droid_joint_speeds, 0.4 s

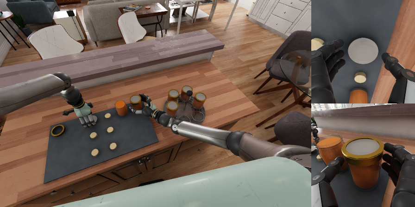R joints 27 27 -69 79 18 4 131, 637 10 78, 76 64 -13, 65 -76 0, 78, tips 0 -49 145, 23 47 146, 0 47 146, -23 47 147. L joints 80 36 -108 69 -65 1 -46, 595 302 45, -1 0 -100, 99 17 -1, 76, tips 0 48 145, 23 -45 147, 0 -46 147, -23 -46 146. Torso joints 931. Base. Camera 128 -13 739, 58 -12 -80, -19 -98 0

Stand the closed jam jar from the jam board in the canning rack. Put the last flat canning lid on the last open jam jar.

[0.00, 0.00, 0.00, 0.00, 0.00, 0.00, 0.00, 0.38, 0.000, 0.000, 0.000, 0.000, 0.000, 0.000, 0.000, 0.000, 0.000, 0.000, 0.000, 0.000, -0.04, -0.03, -0.01, -0.06, 0.04, 0.00, -0.02, 0.43, 0.000, -0.002, 0.000, 0.000, 0.006, 0.000, 0.000, 0.006, 0.000, 0.000, 0.004, 0.000, 0.000, 0.000, 0.000, 0.000]
